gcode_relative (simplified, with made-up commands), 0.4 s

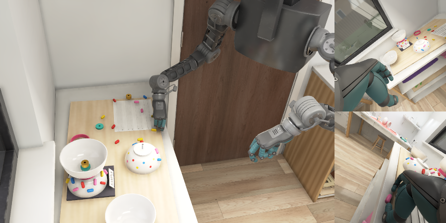R 354 -320 6, 2 1 -100, 75 67 3, 21, tips 17 22 107, 17 72 108, 6 43 74, -10 40 66. L 518 242 313, 0 0 -100, -77 64 0, 40, tips 15 -19 125, 23 -74 125, 6 -74 125, -10 -40 66. Base. Camera 1408 492 1183, -62 -46 -63, -62 78 4

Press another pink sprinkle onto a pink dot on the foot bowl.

T1 G91 G1 X-0.7 Y2.0 Z-9.2 A0.0 B0.0 C0.0 S20.6
T2 G91 G1 X0.0 Y0.0 Z0.0 A0.0 B0.0 C0.0 S39.8
